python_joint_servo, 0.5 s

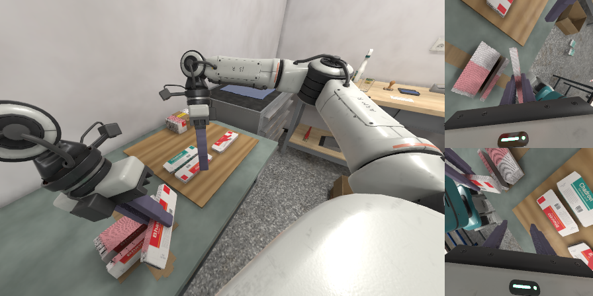R joints 104 42 -98 86 -58 99 -16, 432 -196 995, -34 19 -92, 80 -45 -39, 64. L joints 127 18 -118 108 -39 53 34, 334 -32 985, -19 -32 -93, -48 -79 38, 14. Torso joints 335. Base. Camera 138 -51 1314, 62 -46 -64, -59 -81 0
right.servo_j([1.815, 0.738, -1.704, 1.494, -1.009, 1.731, -0.273])
right.gripper.move(0.064)
left.servo_j([2.213, 0.307, -2.067, 1.890, -0.688, 0.922, 0.600])
left.gripper.move(0.014)
torso.move(0.335)
base.move(0.000, 0.000, 0.000)

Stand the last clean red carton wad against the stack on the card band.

right.servo_j([1.812, 0.671, -1.701, 1.488, -1.190, 1.732, -0.573])
left.servo_j([2.254, 0.258, -2.054, 1.934, -0.776, 1.044, 0.397])
left.gripper.move(0.010)
torso.move(0.336)
